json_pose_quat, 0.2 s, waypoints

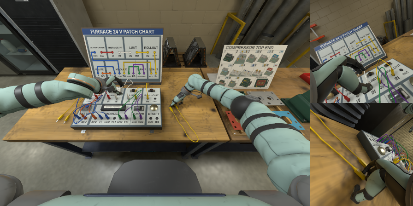R 523 -148 -2, 0 0 -100, -38 92 0, 21, tips 14 16 91, 14 62 91, 5 36 63. L 480 172 207, 17 -36 -92, -99 -6 -16, 37, tips 13 -15 104, 20 -64 105, 6 -64 105. Base. Head 0 49. Camera 113 1 587, 59 0 -80, 0 -100 0
{"right": {"position": [0.523, -0.148, -0.002], "rotation": [0.000, -0.195, 0.981, -0.001], "gripper": 0.021, "thumb": [0.014, 0.016, 0.091], "index": [0.014, 0.062, 0.091], "middle": [0.005, 0.036, 0.063]}, "left": {"position": [0.480, 0.172, 0.207], "rotation": [0.071, 0.704, -0.681, 0.191], "gripper": 0.037, "thumb": [0.013, -0.015, 0.104], "index": [0.020, -0.064, 0.105], "middle": [0.006, -0.064, 0.105]}, "base": [0.000, 0.000, 0.000], "head": [0.000, 0.851]}

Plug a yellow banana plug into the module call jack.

{"right": {"position": [0.521, -0.144, -0.003], "gripper": 0.013, "thumb": [0.015, 0.023, 0.091], "index": [0.015, 0.057, 0.091]}, "left": {"thumb": [0.013, -0.014, 0.104]}, "head": [0.001, 0.849]}
